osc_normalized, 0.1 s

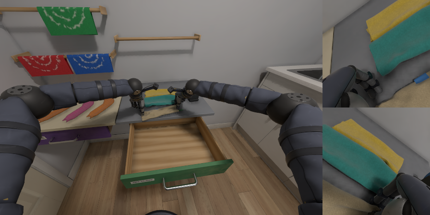R 688 -104 820, -1 8 -100, 99 15 0, 0, tips 15 39 125, 24 50 125, 6 47 125, -10 41 60, -21 40 54. L 638 117 819, -15 -10 -98, -94 -30 17, 31, tips 15 -24 124, 24 -70 125, 6 -70 126, -10 -41 66, -21 -39 59. Base. Head 0 39. Camera 136 0 1256, 78 0 -63, 0 -100 0

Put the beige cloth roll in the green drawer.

[0.000, 0.000, 0.000, 0.000, 0.000, 0.000, 1.00, 0.000, 0.000, 0.000, 0.000, 0.000, 0.000, 0.000, 0.000, 0.000, 0.000, 0.000, 0.000, 0.000, 0.000, 0.000, 0.000, 0.000, 0.000, 0.000, 0.000, 0.000, 0.55, 0.000, 0.000, 0.000, 0.000, 0.000, 0.000, 0.000, 0.000, 0.000, 0.000, 0.000, 0.000, 0.000, 0.000, 0.000, 0.000, 0.000, 0.000, 0.000, 0.000]
